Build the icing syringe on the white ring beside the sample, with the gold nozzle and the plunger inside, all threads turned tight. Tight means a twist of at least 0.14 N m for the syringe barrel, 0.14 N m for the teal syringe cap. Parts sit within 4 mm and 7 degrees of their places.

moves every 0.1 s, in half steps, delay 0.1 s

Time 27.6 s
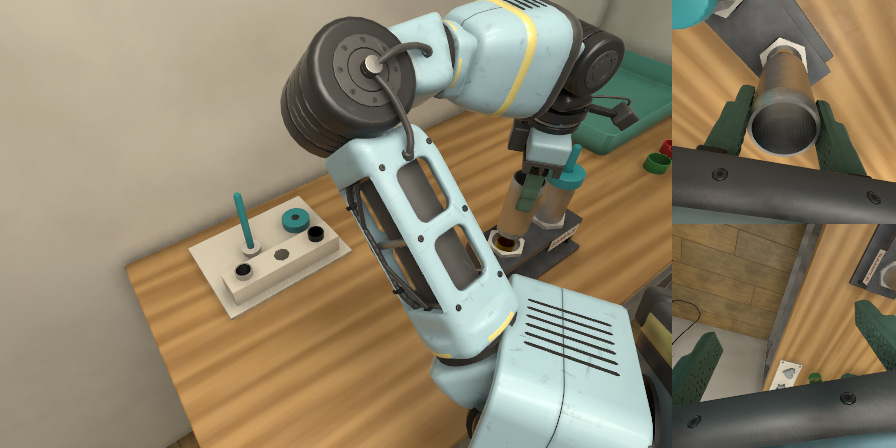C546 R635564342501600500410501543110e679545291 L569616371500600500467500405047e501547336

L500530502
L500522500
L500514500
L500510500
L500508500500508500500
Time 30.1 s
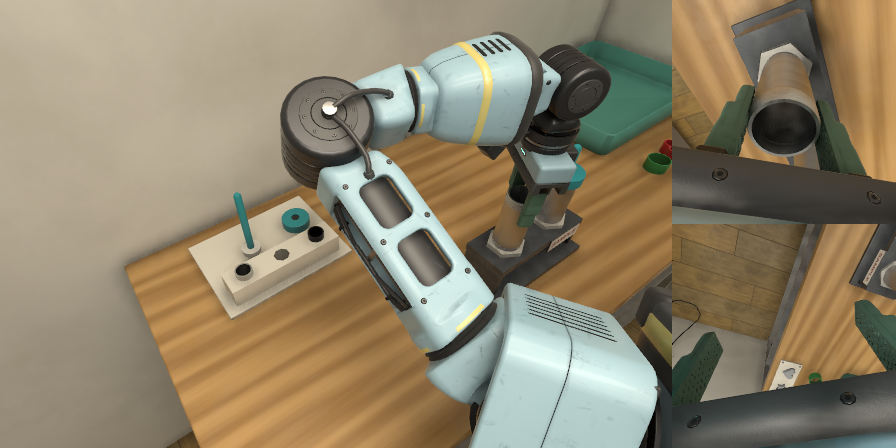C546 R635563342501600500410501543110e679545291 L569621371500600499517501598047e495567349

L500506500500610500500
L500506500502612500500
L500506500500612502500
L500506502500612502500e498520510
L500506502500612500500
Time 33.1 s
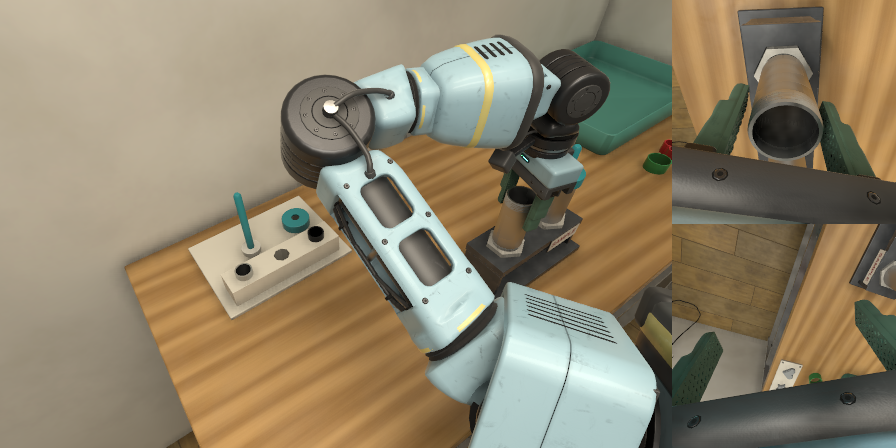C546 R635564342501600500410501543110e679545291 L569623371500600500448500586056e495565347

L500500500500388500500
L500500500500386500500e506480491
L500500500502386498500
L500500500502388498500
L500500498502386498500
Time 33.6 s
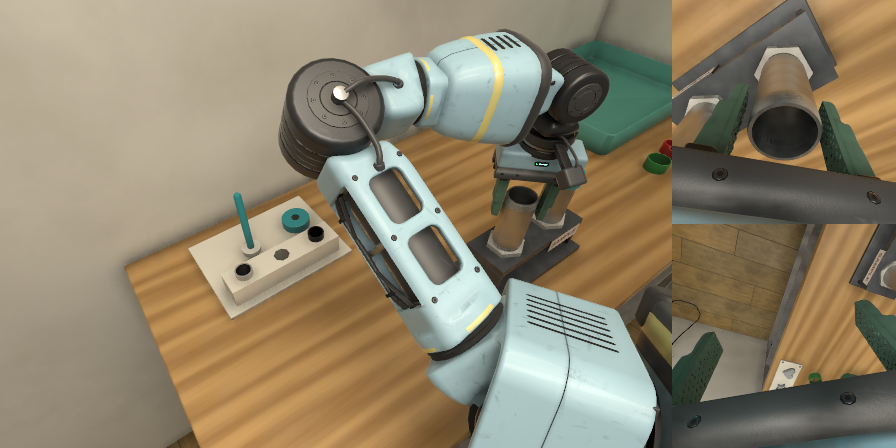C546 R635564342501600500410501543110e679545291 L568623371500600500400500498056e497558344

L500500500500388498500
L500500500500386500500e511476488
L500500500500396500500
L500500500502434500500
hold
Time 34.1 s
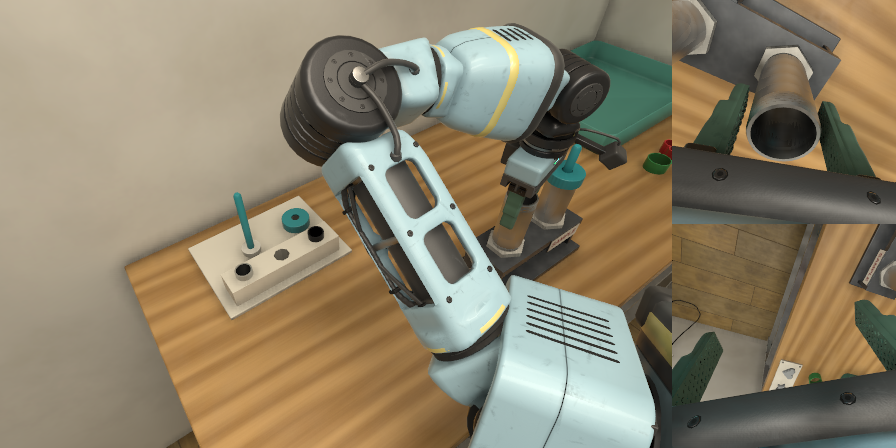C546 R635564342501600500410501543110e679545291 L568623371500600500440500420056e499552341

L500500500500496500500
L500500500500500498485
hold
L500500500
hold
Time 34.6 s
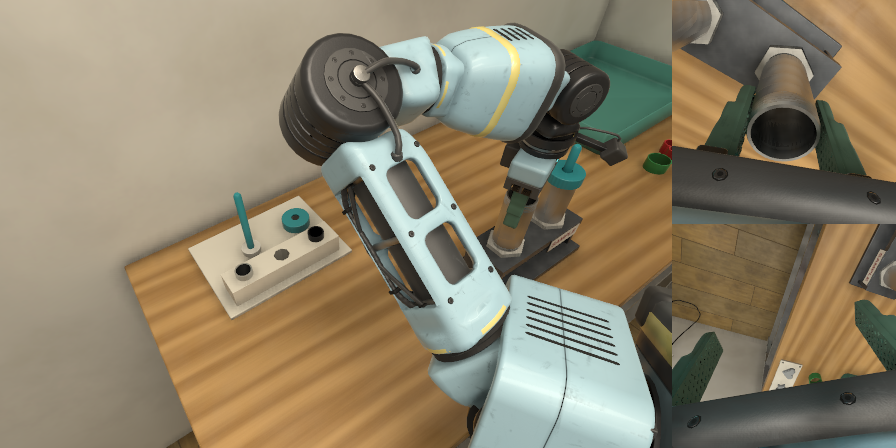C546 R635564342501600500410501543110e679545291 L568623371500600500442501419047e499552340

L500500500500500500494
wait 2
L500500500498544502500
L500500500498586502500
L500500500498604500500
L500500500500604500500
L500500500500606502500
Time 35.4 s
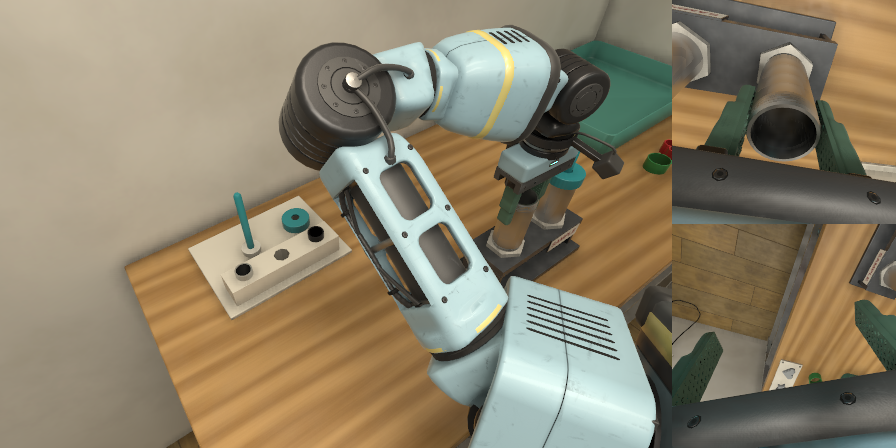C546 R635564342501600500410501543110e679545291 L568623371500600500406500466047e497557343

L500500500500604502500
L500500500498604502500e493528515
L500502500498604502500
L500502500498604502500
L500502500500604502500
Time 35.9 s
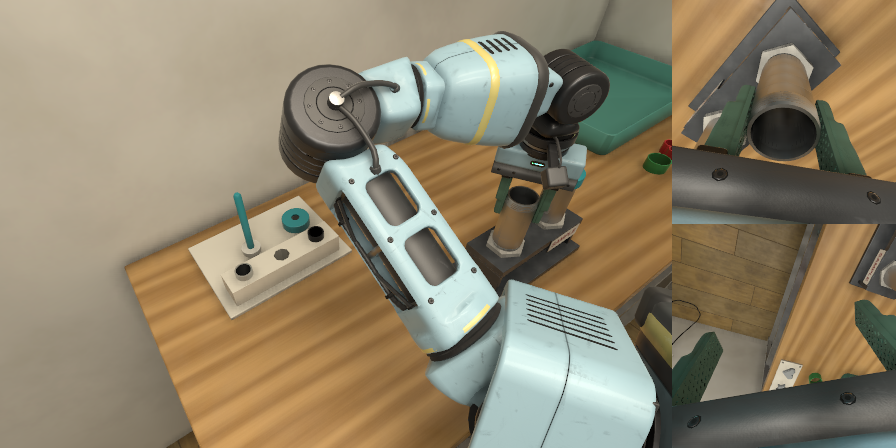C546 R635564342501600500410501543110e679545291 L569623371500600500419500558047e496563347

L500502500500604502500
L500502500500606502500
L500502502500604502500
L500502502500604502500e497520512
L500502502500604502500
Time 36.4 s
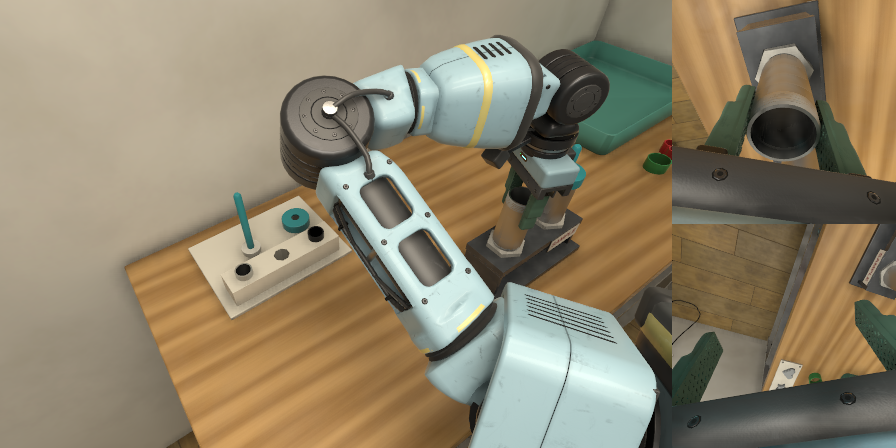C546 R635564342501600500410501543110e679545291 L569623371500600500501500600047e495568349

L500502502500606500500
L500502500500606500500
L500502500500604500500
L500502500500606502500
L500502502500606500500e498518508
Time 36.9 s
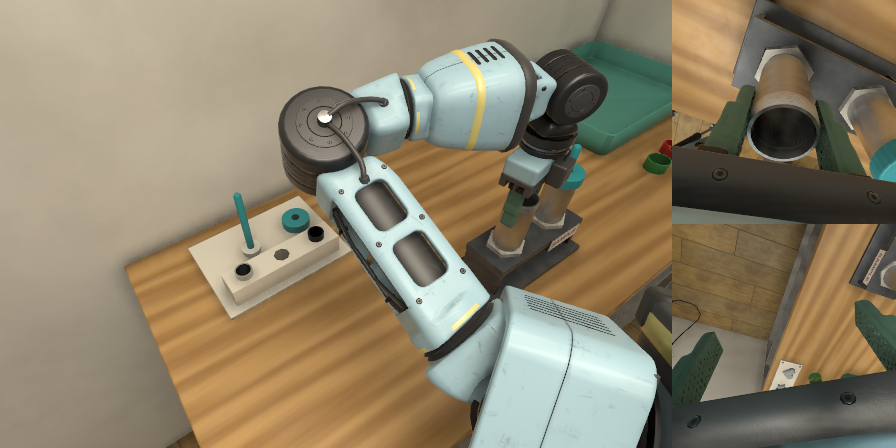C546 R635564342501600500410501543110e679545291 L569623371500600500583500556047e494571350

L500502500500606500500
L500502500500606500500
L500502500500604500500
L500502500500604500500
L500502500500604500500e501514506
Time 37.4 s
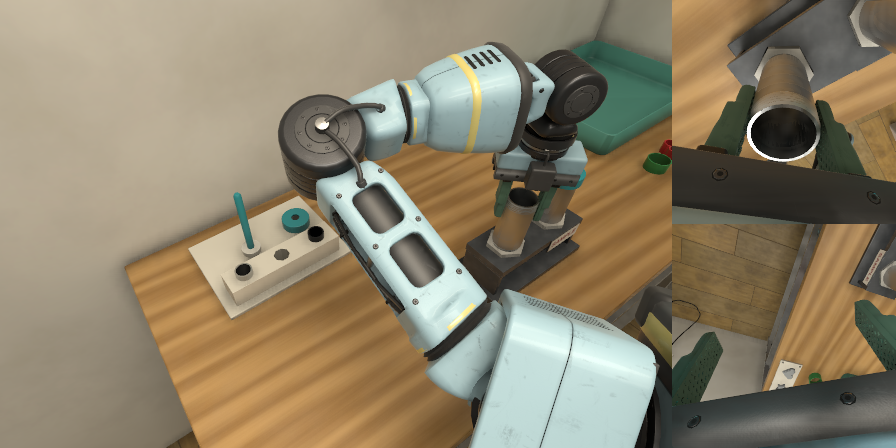C546 R635564342501600500410501543110e679545291 L569623371500600500593500463047e494574352

L500502500500598500510
L500502502500562500500
hold
L500500500500504500500
L500500500500492500500
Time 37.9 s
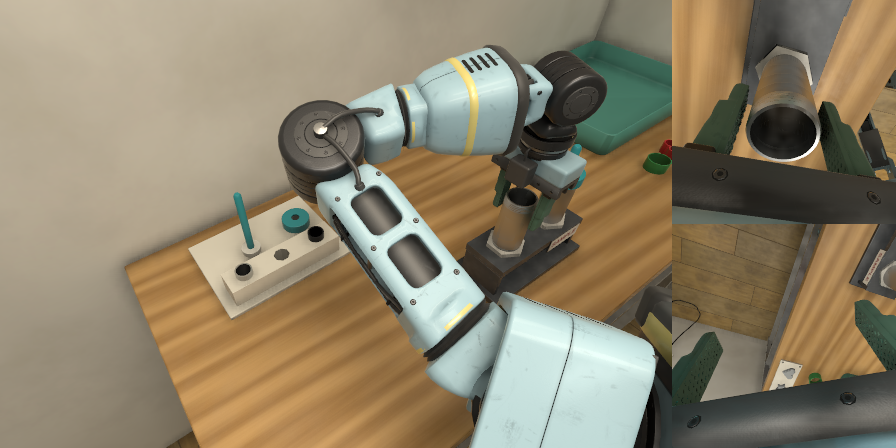C546 R635564342501600500410501543110e679545291 L568623371500600500558500419057e494576353

L500500500500452500500
L502500500500412500500e500494498
L502498500502392498500
L500500500502388498500
L498500498500386500500
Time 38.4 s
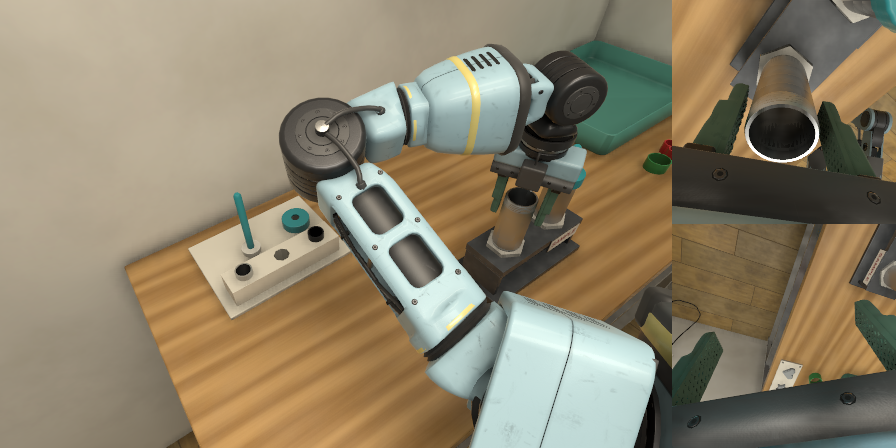C546 R635564342501600500410501543110e679545291 L569623371500600500595500470057e494573351

L500500498500386500500e502492498
L502498500502386500500
L500500502502388498500
L500500500502386498500
L500500500500386498500
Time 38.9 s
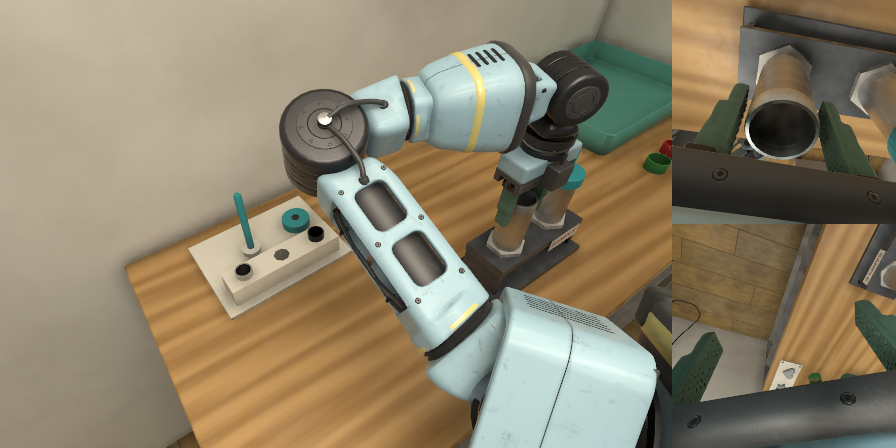C546 R635564342501600500410501543110e679545291 L569623371500600500566500575057e494570350

L500500500500388500500e501488494
L500500500500386500500
L500500500500388500500
L500500500502386498500
L500500500502386498500e502486492
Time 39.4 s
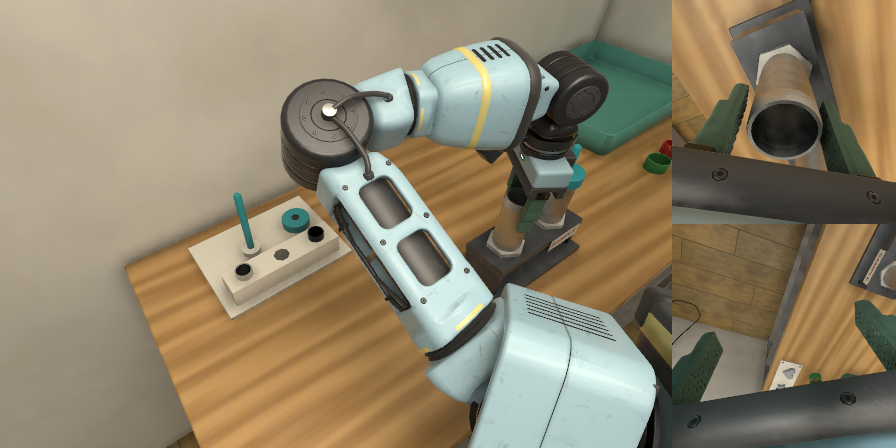C546 R635564342501600500410501543110e679545291 L569623371500600500468500595057e495565348

L500500500500386498500
L500500500500386500500
L500498500500388500500
L500498500502388498500e504482491
L500500500502386498500
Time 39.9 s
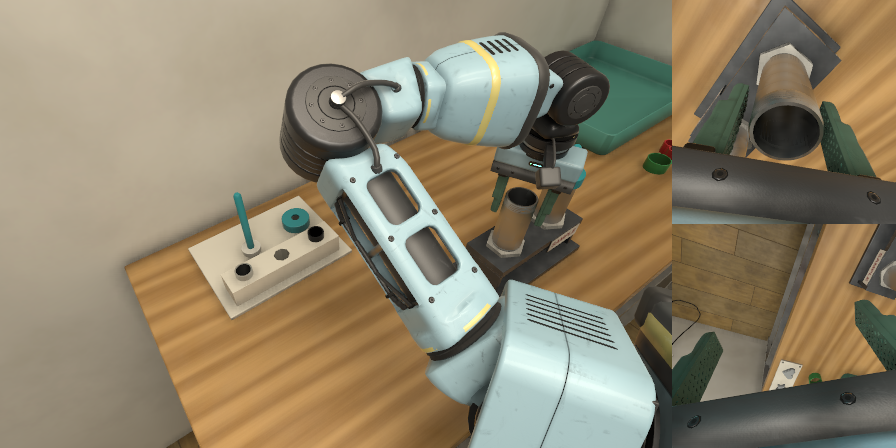C546 R635564342501600500410501543110e679545291 L569623371500600500402500520057e496560345

L500502500500388498500
L500500500500386498500
L500498500500386500500
L500500500502396500500
L500500500502434500500e506488493
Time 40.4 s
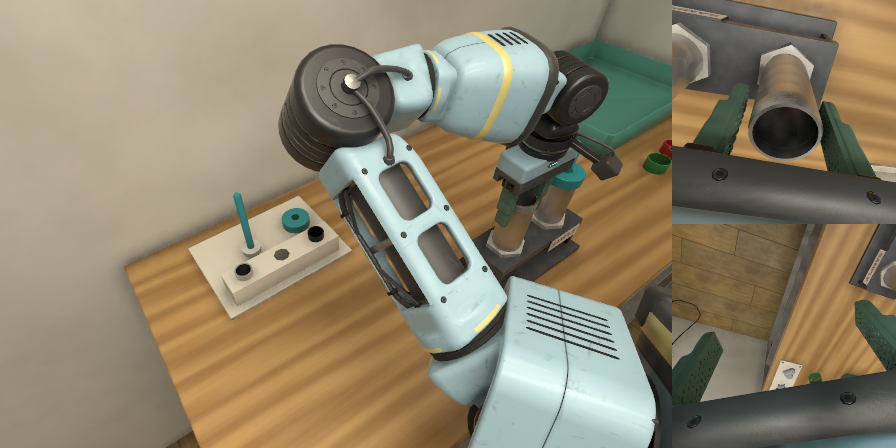C546 R635564342501600500410501543110e679545291 L569623371500600500426500432057e499553341

hold
hold
L500500500500500500484
hold
hold
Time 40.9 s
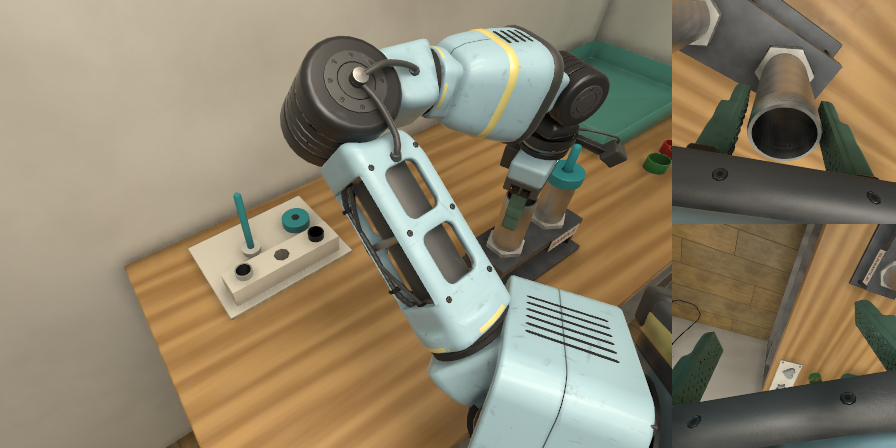C546 R635564342501600500410501543110e679545291 L569623371500600500441500419048e499553341

hold
L500500500500500500492
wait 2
L500500500500544500500
L500500500498586500500
L500500500498604500500
L500500500498604502500
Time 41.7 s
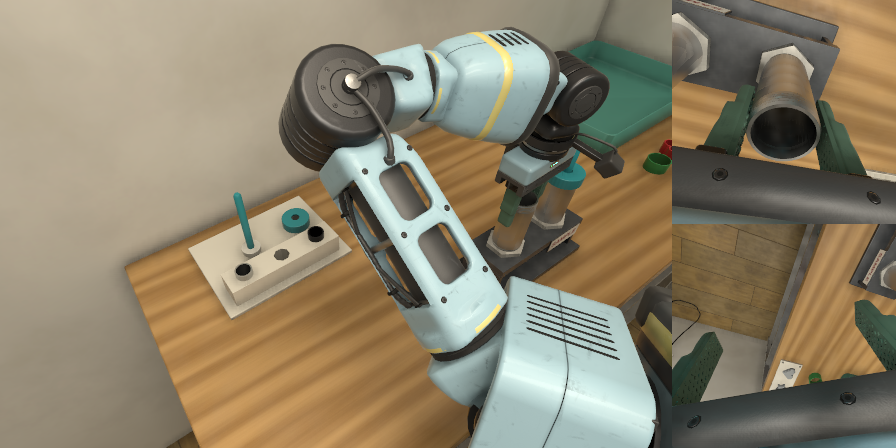C546 R635564342501600500410501543110e679545291 L569623371500600500409500458048e497557343

L500502500500604502500
L500502500500604502500
L500502500498604502500
L500502500498604502500e495524513
L500502500500606502500
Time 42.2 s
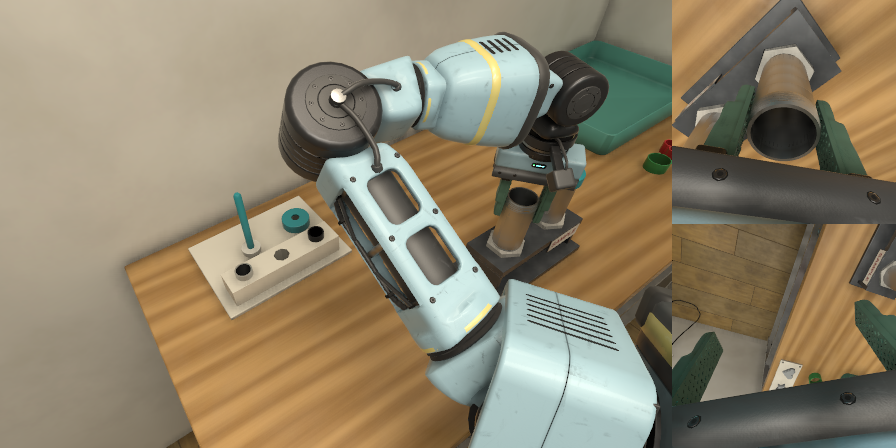C546 R635564342501600500410501543110e679545291 L569623371500600500414500551048e496563346

L500502500500604502500
L500502500500604502500
L500502502500604502500
L500502502500606502500e497520512
L500502502500604502500
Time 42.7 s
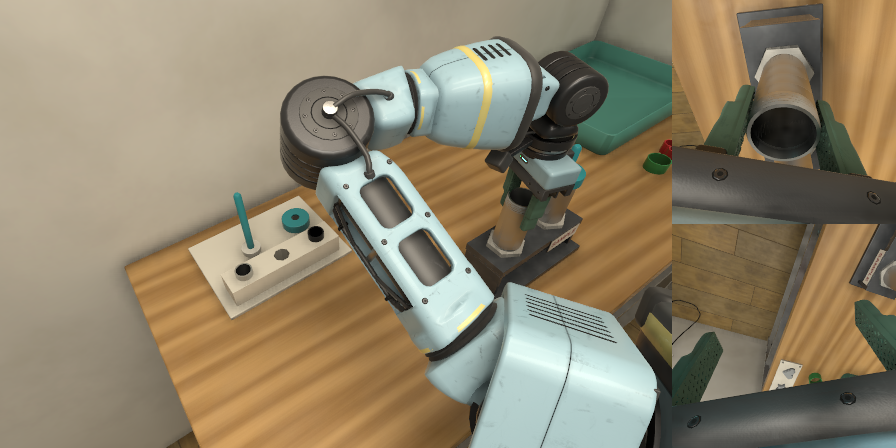C546 R635563342501600500410501543110e679545291 L569623371500600500493500600048e495567349

L500502502500606502500
L500502502500606500500
L500502502500606500500
L500502502502604500500e498518508
L500502500502604500500
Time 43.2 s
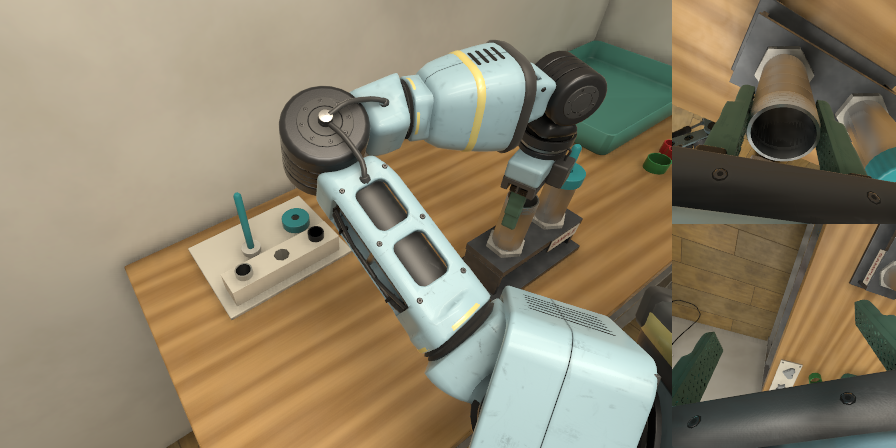C546 R635564342501600500410501543110e679545291 L569623371500600499578500563048e494571351

L500502500500606500500
L500502502500606500500
L500502502500604500500
L500502500500604500500
L500502500500604500500e501514506
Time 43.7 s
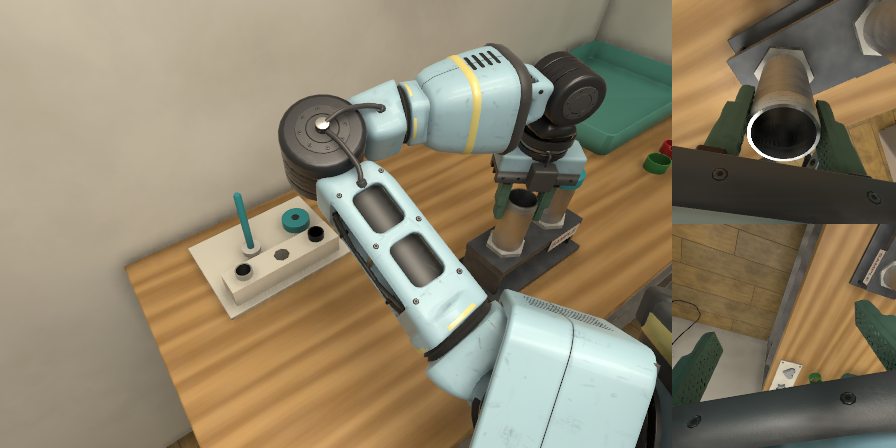C546 R635564342501600500410501543110e679545291 L568624371500600499596500471048e494574352

L500502500500604500500
L500502500500598500510
L500502500500562500509
hold
hold
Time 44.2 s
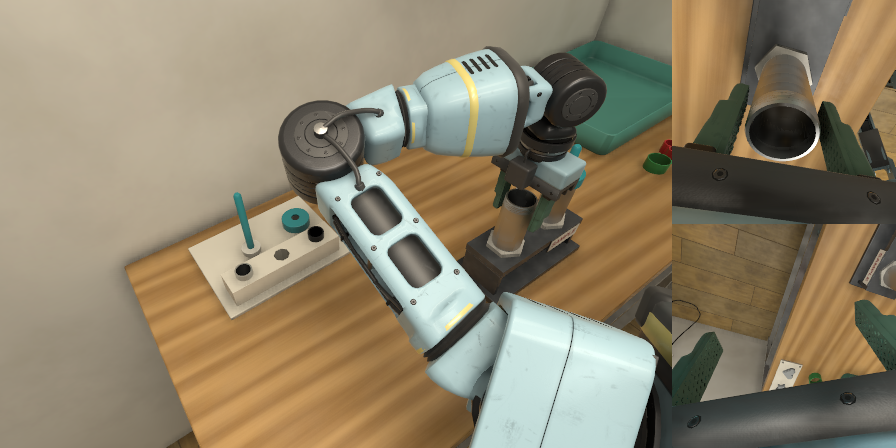C546 R635564342501600500410501543110e679545291 L568624371500600500557500418057e494576353

L502500500500492500500
L500500500502454500500e500500500
L500500500502414500500
L500500500500394498500
L500498500500390498500
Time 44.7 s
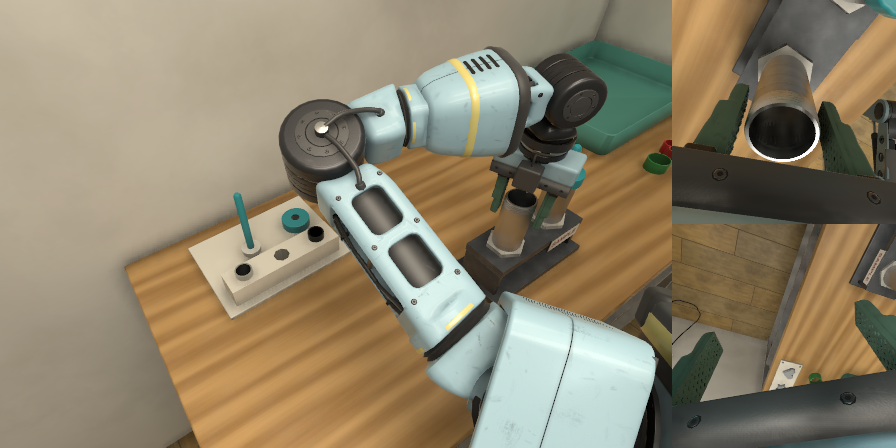C546 R635564342501600500410501543110e679545291 L569624371500600500590500457057e494574352

L500500500500388500500e499490496
L500500500502388500500
L500500500502390500500
L500500500502392498500e501492496
L500500500500388498500
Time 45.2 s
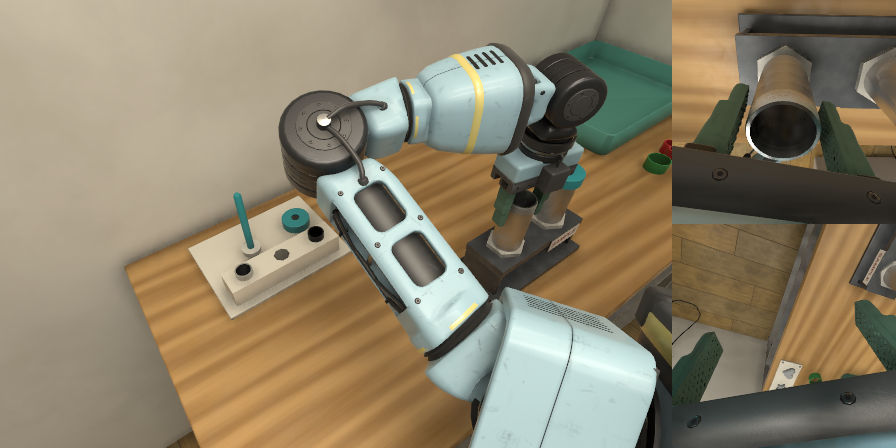C546 R635564342501600500410501543110e679545291 L569624371500600500584500555057e494571351

L500500500500388498500
L502498500502388500500
L500500500500390500500
L500500500500390498500e501490494
L500500500500390498500
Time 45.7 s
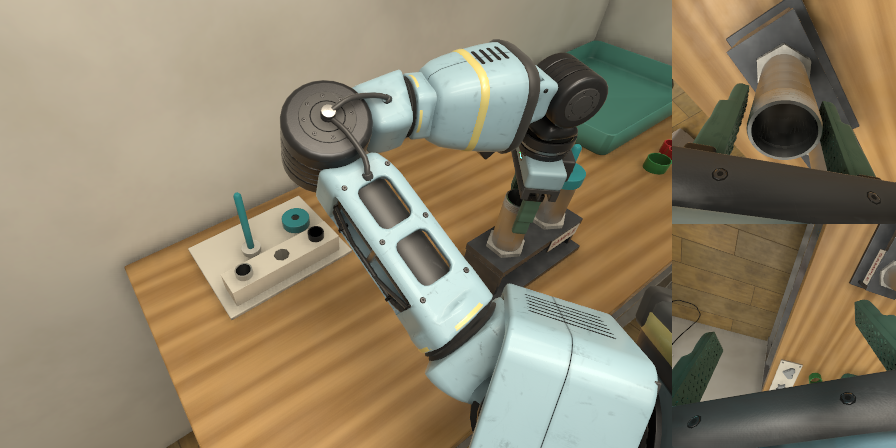C546 R635564342501600500410501543110e679545291 L569624371500600500486500599057e495568349

L500500500500390500500
L500500500502390500500
L500500500502390500500e504484493
L500500500500390498500
L500500500500390498500
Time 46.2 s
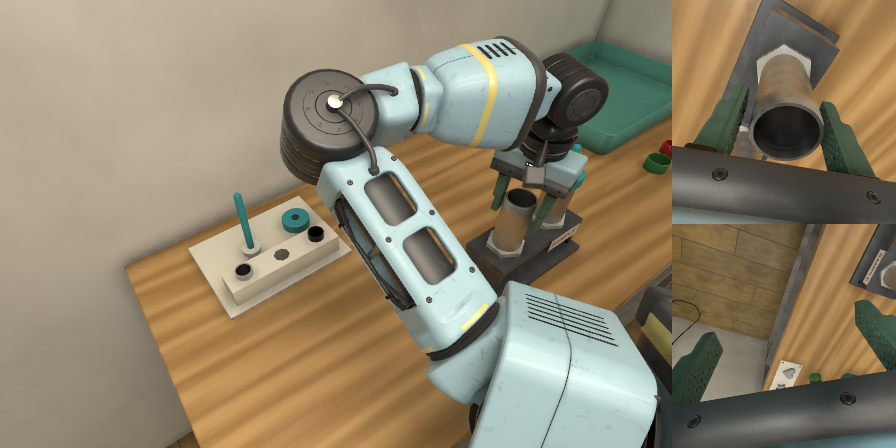C546 R635564342501600500410501543110e679545291 L569624371500600500408500540057e496563347

L500500500500388498500
L500498500502390500500
L500498500502396500500e506482491
L500500500500436498500
L500502500500476500500
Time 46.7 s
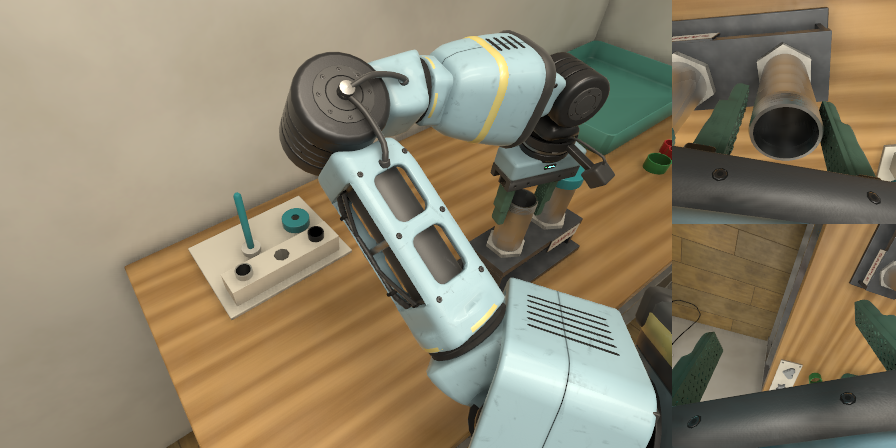C546 R635564342501600500410501543110e679545291 L569624371500600500407500462057e497558344

L500500500500496500500
L500500500500500500484
hold
L500500500
hold
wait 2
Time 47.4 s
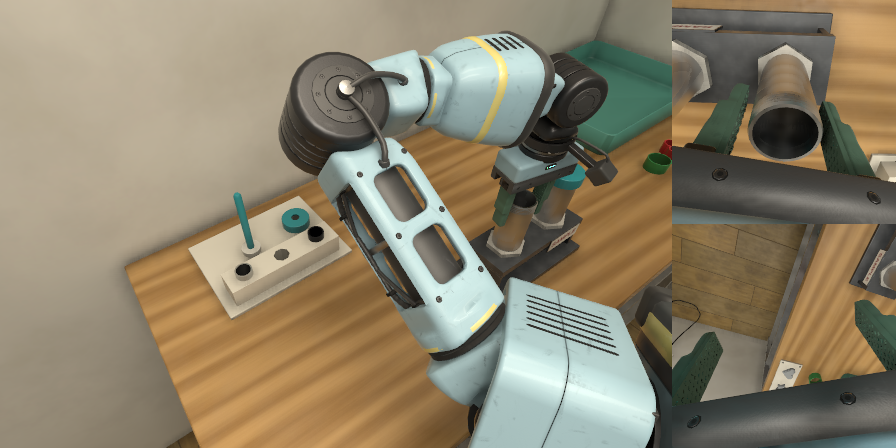C546 R635564342501600500410501543110e679545291 L569624371500600500408500462048e497558344

hold
hold
L500500500500500500492
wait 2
L500500500500546500500
L500500500500592500500
L500502500498610502500
L500502500498612502500
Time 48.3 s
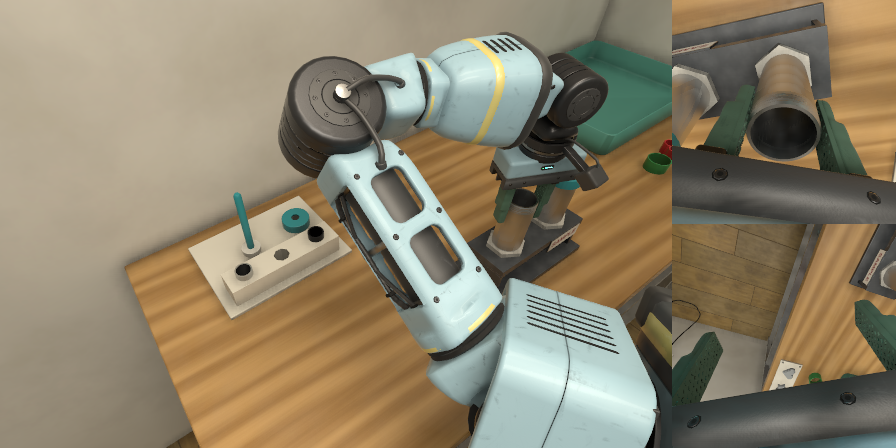C546 R635564342501600500410501543110e679545291 L569624371500600500400500504048e496561346

L500502500500612502500
L500502500500612502500
L500502500500612502500e495524513
L500502502500612502500
L500502502500614502500
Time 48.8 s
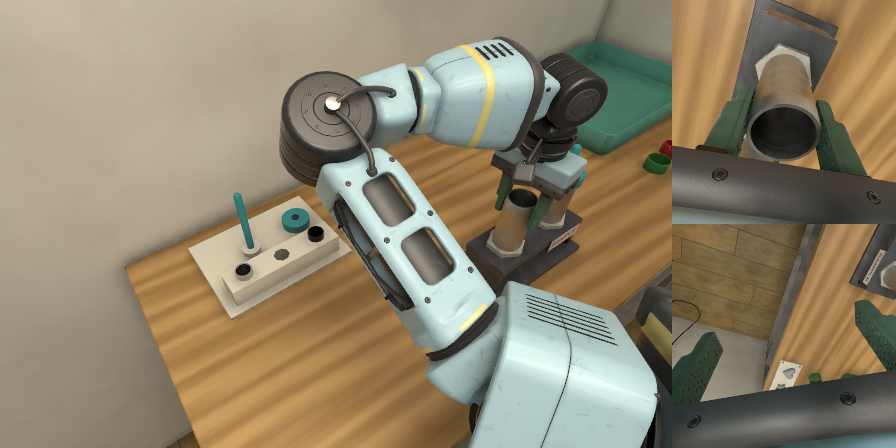C546 R635563342501600500410501543110e679545291 L569624371500600500452500588048e495567348

L500502502500612502500
L500502502500612502500
L500502502500612502500e498516508
L500504502500612500500
L500504502500612500500
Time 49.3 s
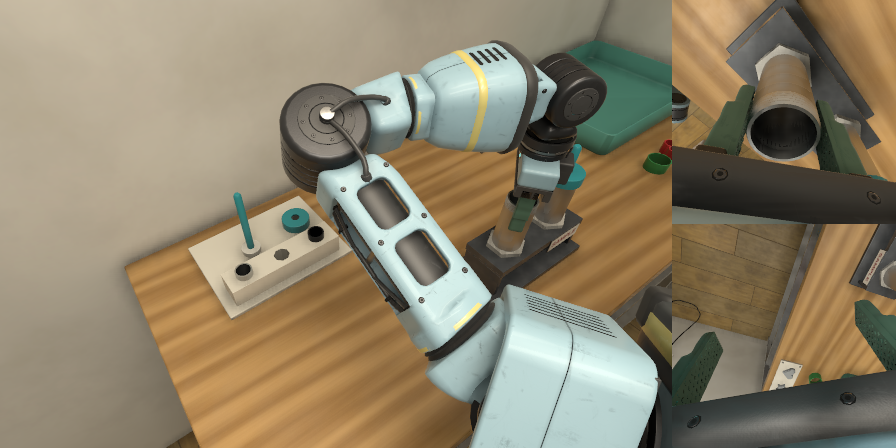C546 R635564342501600500410501543110e679545291 L569624371500600499551501586048e494570350

L500504502502612500500
L500504502502612500500e500518508
L500504502500612500500
L500504502500610500500
L500504500502600500500
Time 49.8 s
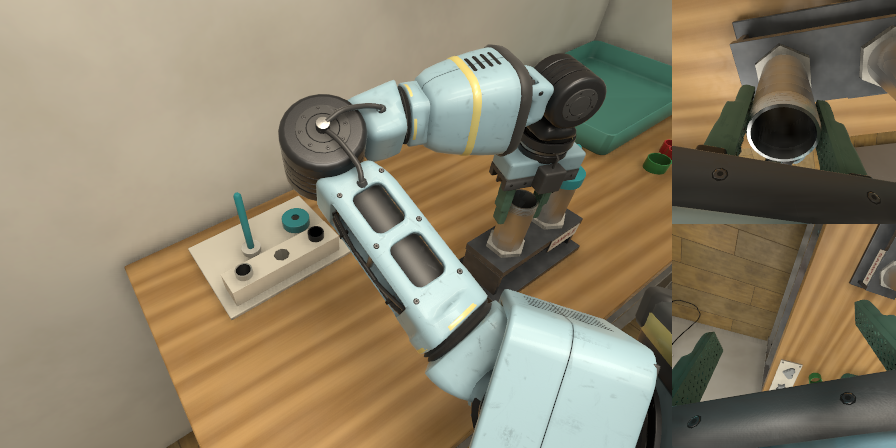C546 R635564342501600500410501543110e679545291 L568624371500600499600500491048e494574352

L500504500502590500500
L500504500500568500500
L500504500500550502500e501512506
L500504500500528502500
L500502500500512502500
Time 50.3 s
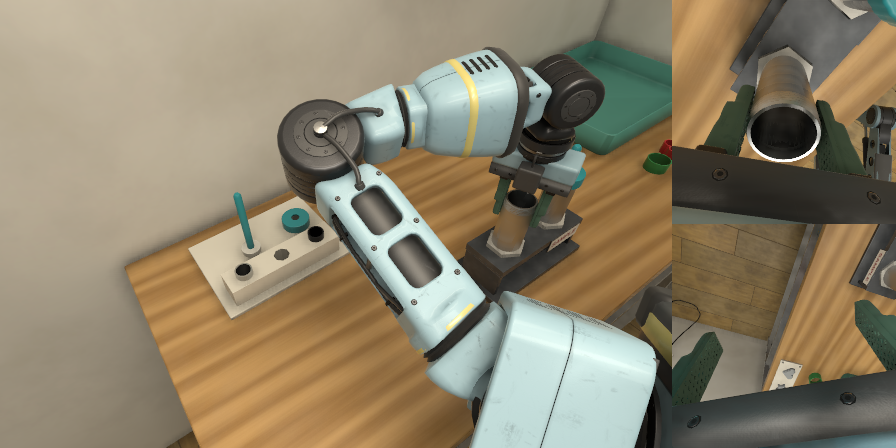C546 R635564342501600500410501543110e679545291 L569624371501600500580500441047e494576353

hold
hold
L500502500500502502512
hold
L500502500
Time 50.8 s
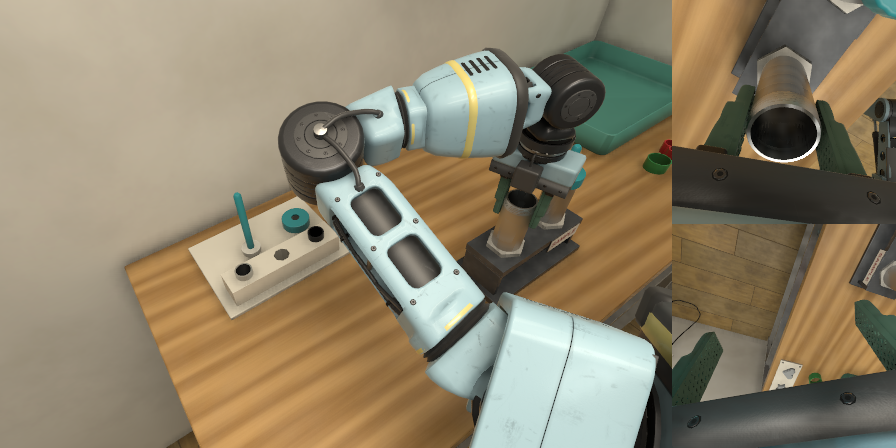C546 R635564342501600500410501543110e679545291 L569625371500600500579500439059e494576353

hold
hold
hold
L500470500
L500440498
L497424497500494498500
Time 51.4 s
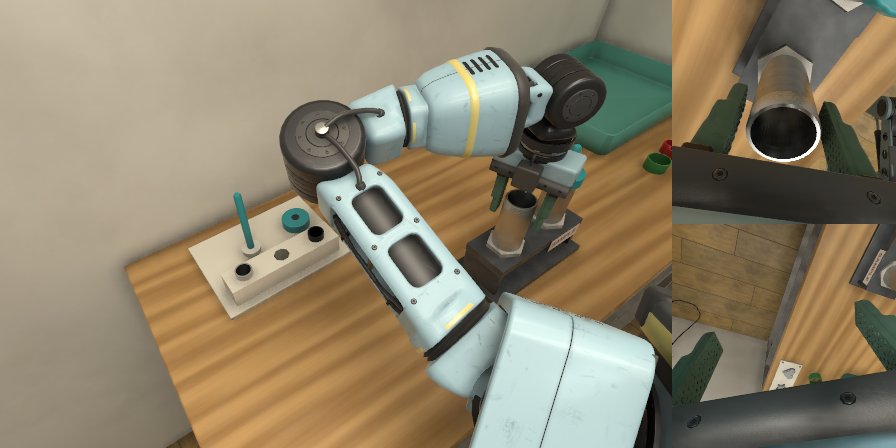C546 R635564342501600500410501543110e679545291 L569621371500600500579500439059e495573352

L490424500500486500481
L469434503500476500500
L443450508500468500500
L420464511500464500500
L407476512500464500500e447522462
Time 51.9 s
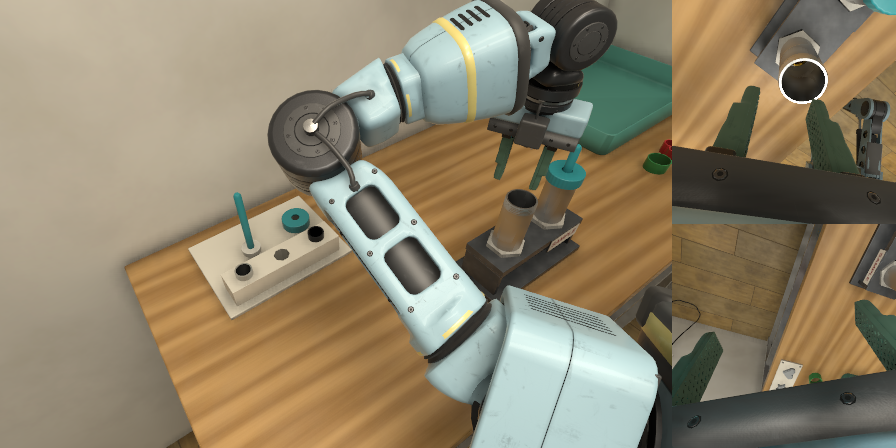C546 R635564342501600500410501543110e679545291 L560604372500600500590500456040e489572346

L403486512500464500500e447518453
L401490513500462502500e449520452
L401494513500462502500e455524455
L403498513500464500500e460530460
L414500510500468500500e467528466
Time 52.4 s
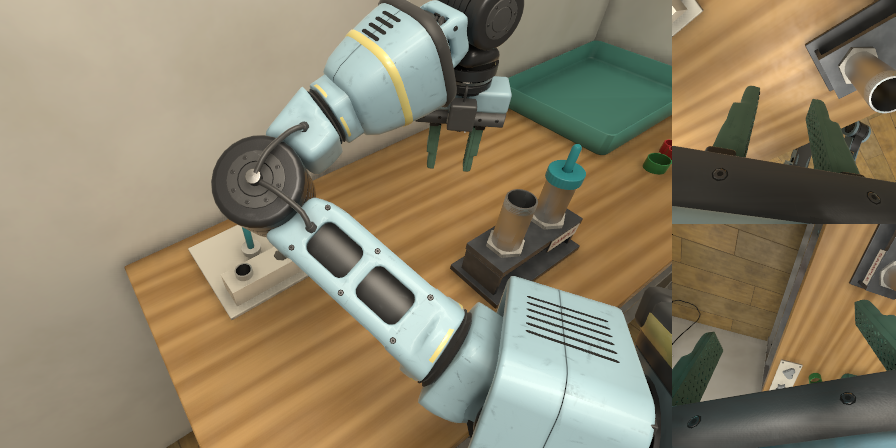C546 R635564342501600500410501543110e679545291 L534600376501600500599499488040e476578334

L426502508500472502500e474518470
L433502508500476502500
L430504509502474502500
L428506509500474502500
L422506510500472500500
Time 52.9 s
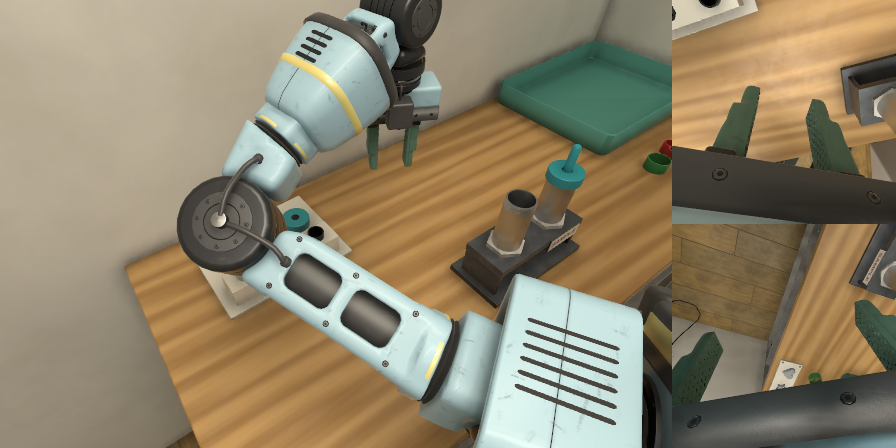C546 R635564342501600500410501543110e679545291 L512601379500600500599500516040e469581326

L415508512500468500500e484496460
L407512512500464502500e488474450
L403514512500464502500e494452441
L401516511502462502500e503440441
L403518512502462500500e512438456
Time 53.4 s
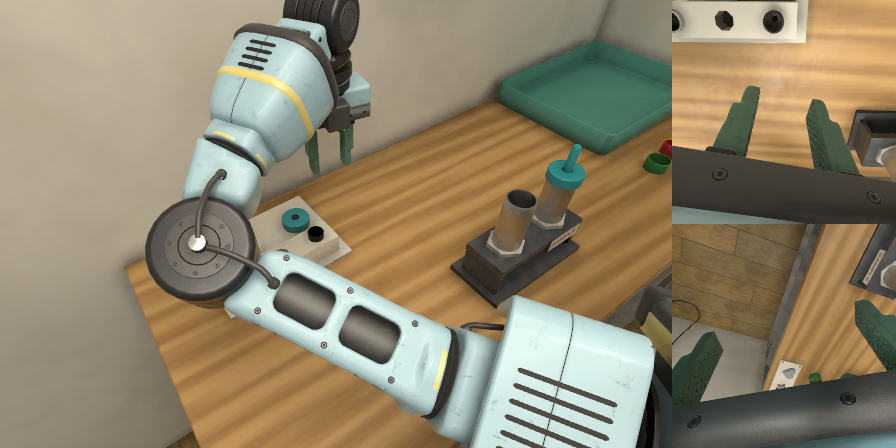C546 R635563342501600500410501543110e679545291 L490604383501600500590500543040e467573312

L405520514500464500500e516450475
L405524514500464502500e508480493
L407530512500464502500e499504504
L413538514500464500500e496516509
L424544512502466500500
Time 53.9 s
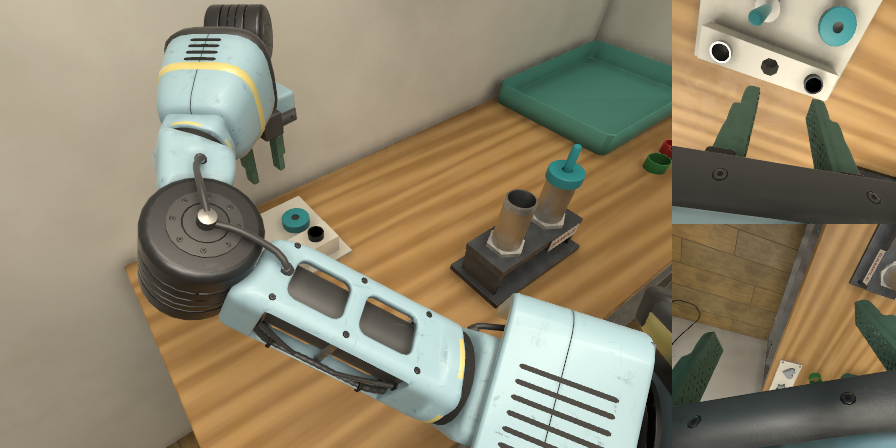C546 R635564342501600500410501543110e679545291 L465611386501600500570500571040e468569311

L447546507500472502500
L471538504500480502500
L489520502
hold
hold
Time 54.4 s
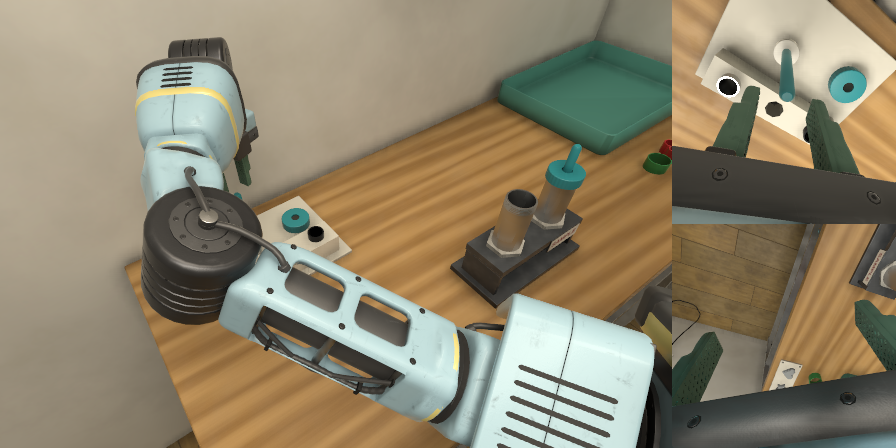C546 R635564342501600500410501543110e679545291 L455620388500600500556500583040e467572312

hold
hold
L500504502
L500508502
L500512502
L502512502
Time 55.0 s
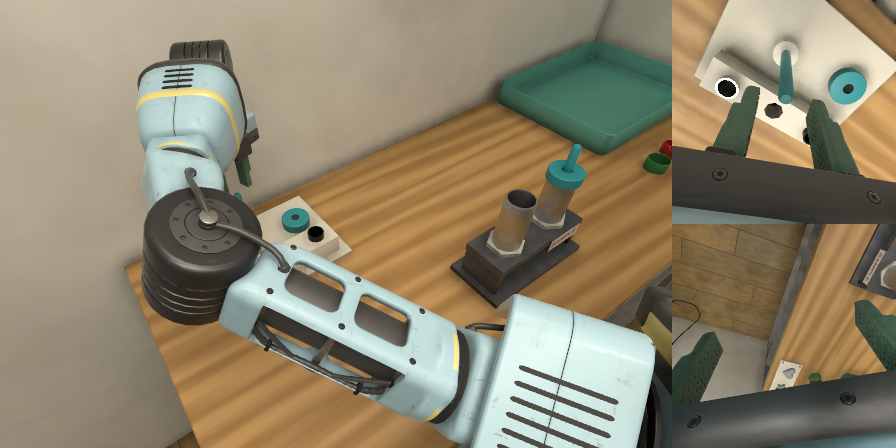C546 R635564342501600500410501543110e679545291 L455621388500600500556500583040e467573312

L502510502
L500510502
L500510502
L500512500
L500512500
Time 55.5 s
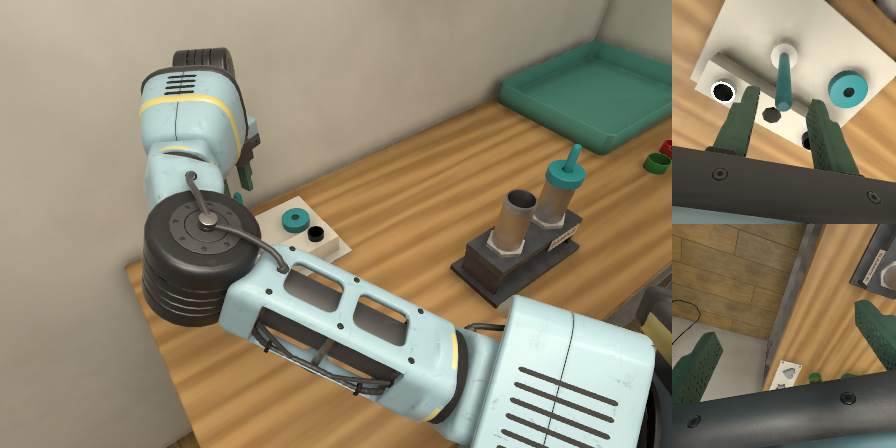C546 R635564342501600500410501543110e679545291 L455624388500600500556500583040e467574312

L500510500
L500510500
L500510500
L500512500
L500512500
